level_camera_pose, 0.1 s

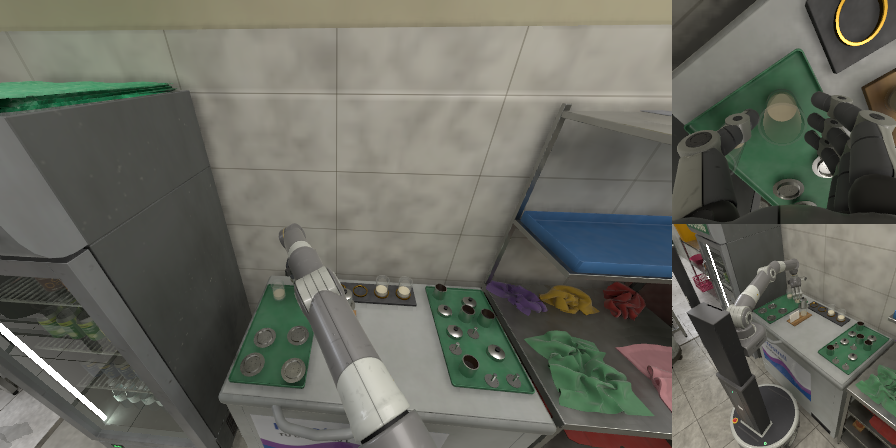R -146 821 780, 6 100 4, 77 -2 -64, 65, tips 0 -46 176, 30 43 178, 0 43 178, -30 43 178. Base. Camera 901, 0 53 84, 100 0 0
R464705445506600504577498436065t500500500i500500500m500500500r500500500 B500500500

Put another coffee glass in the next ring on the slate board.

R464705445506600504577497436056t500505500i500495500m500495500r500494500
